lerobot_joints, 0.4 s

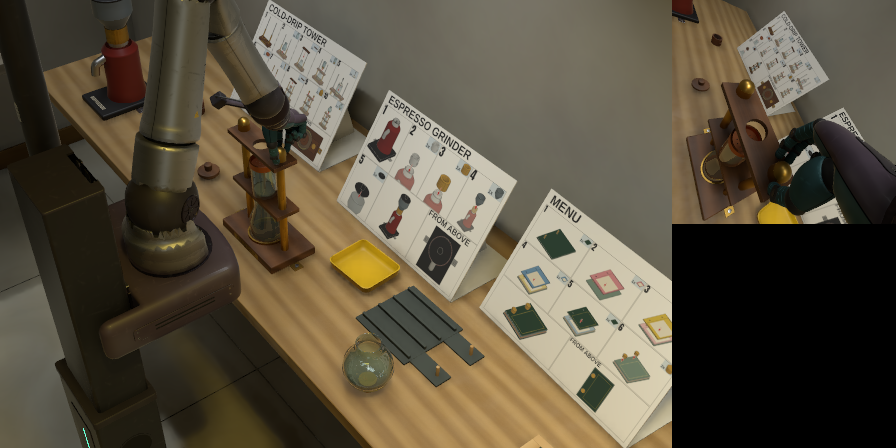R joints -27 23 -2 128 -51 -11 39, 418 220 289, 1 0 -100, 77 64 0, 31, tips 15 24 124, 24 69 125, 6 70 125, -10 40 66, -21 39 59. Torso joints 824. Base. Camera -359 -1049 1377, 44 61 -65, 81 -59 0
{"j1.pos": -27.3, "j2.pos": 23.1, "j3.pos": -1.7, "j4.pos": 127.5, "j5.pos": -50.7, "j6.pos": -11.2, "j7.pos": 39.2, "grip.pos": 32, "thumb_x.pos": 15.3, "thumb_y.pos": 24.0, "thumb_z.pos": 124.2, "index_x.pos": 23.8, "index_y.pos": 69.2, "index_z.pos": 125.3, "middle_x.pos": 5.8, "middle_y.pos": 69.9, "middle_z.pos": 125.2, "ring_x.pos": -9.8, "ring_y.pos": 40.1, "ring_z.pos": 65.8, "little_x.pos": -21.5, "little_y.pos": 39.5, "little_z.pos": 59.2, "t1.pos": 824.3, "forward.pos": 0.0, "left.pos": 0.0, "turn_left.pos": 0.0}

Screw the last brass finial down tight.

{"j1.pos": -27.3, "j2.pos": 23.2, "j3.pos": -1.8, "j4.pos": 127.6, "j5.pos": -50.6, "j6.pos": -11.3, "j7.pos": 39.1, "grip.pos": 23, "thumb_x.pos": 15.3, "thumb_y.pos": 28.0, "thumb_z.pos": 124.2, "index_x.pos": 23.8, "index_y.pos": 64.2, "index_z.pos": 125.3, "middle_x.pos": 6.8, "middle_y.pos": 64.9, "middle_z.pos": 125.2, "ring_x.pos": -9.9, "ring_y.pos": 40.1, "ring_z.pos": 65.8, "little_x.pos": -21.3, "little_y.pos": 39.5, "little_z.pos": 58.9, "t1.pos": 824.3, "forward.pos": 0.1, "left.pos": 0.1, "turn_left.pos": 0.0}
